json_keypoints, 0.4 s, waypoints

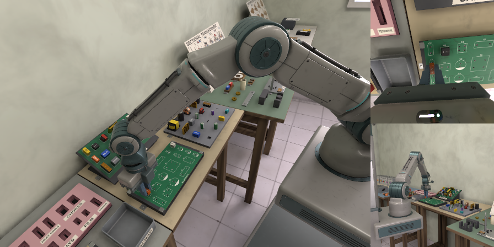R 479 458 847, 0 0 -100, 21 -98 0, 11. Base. Camera 99 608 1398, 57 -53 -63, -73 -68 -9
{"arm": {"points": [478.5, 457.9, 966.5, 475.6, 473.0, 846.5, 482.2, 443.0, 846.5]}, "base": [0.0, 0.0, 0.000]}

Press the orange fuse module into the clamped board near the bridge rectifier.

{"arm": {"points": [478.8, 458.1, 951.5, 477.1, 468.0, 831.5, 481.4, 448.5, 831.5]}}
